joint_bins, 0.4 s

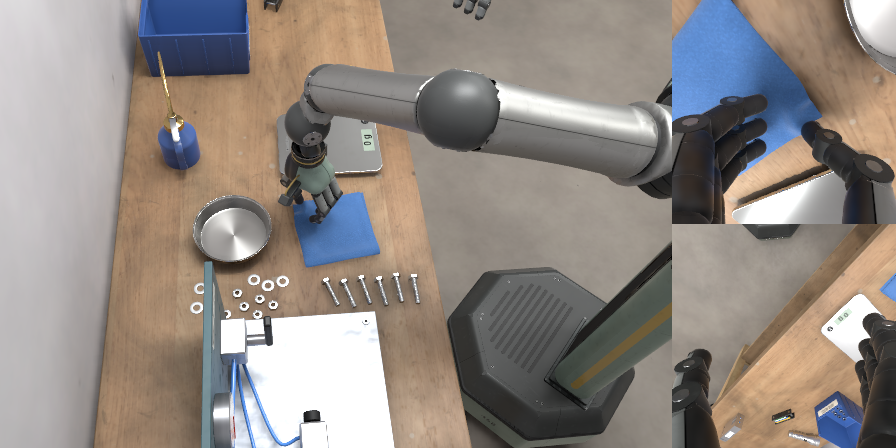R joints 136 -1 -106 80 -84 48 77, 483 50 1246, 0 0 -100, 0 100 0, 126, tips 0 -75 145, 23 74 147, 0 74 147, -23 74 147. L joints -62 136 27 83 -51 26 -46, 558 453 924, -3 -1 -100, 99 13 -3, 29, tips 0 24 145, 23 -23 146, 0 -23 147, -23 -23 147. Torso joints 771. Camera 133 971 1924, 30 -44 -85, -77 -63 5

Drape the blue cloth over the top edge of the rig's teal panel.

128 128 128 128 128 128 128 255 128 128 128 128 128 128 128 128 128 128 128 128 123 129 129 125 131 128 131 60 128 128 128 128 128 128 128 128 128 128 128 128 128
